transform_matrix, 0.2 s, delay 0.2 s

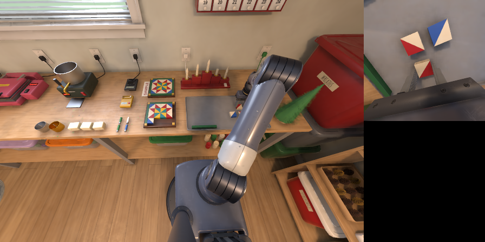R 544 -282 29, 1 0 -100, 9 100 0, 40. Base. Camera 11 149 687, 54 -2 -84, -5 -100 0
matrix: -0.996 0.086 0.007 0.544 0.086 0.996 -0.004 -0.282 -0.007 -0.004 -1.000 0.029; gripper: 0.040
base: 0.000 0.000 0.000

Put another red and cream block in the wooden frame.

matrix: -0.996 0.086 0.008 0.543 0.086 0.996 -0.004 -0.279 -0.008 -0.004 -1.000 0.045; gripper: 0.036
